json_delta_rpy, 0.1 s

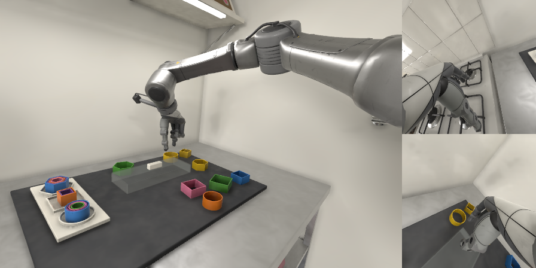R 603 -665 98, 0 1 -100, -5 -100 -1, 30, tips 13 18 134, 17 83 135, 7 47 80, -11 44 71. L 674 0 254, 0 0 -100, -100 0 0, 104, tips 9 10 133, 25 -112 135, 7 -113 135, -11 -113 131. Base. Camera 291 8 320, 27 -93 -23, -95 -30 9

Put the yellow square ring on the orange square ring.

{"right": {"position": {"x": -2.2, "y": -23.0, "z": 0.5}, "rotation": {"roll": 0.0, "pitch": 0.1, "yaw": -0.3}, "grip": 0.30}}
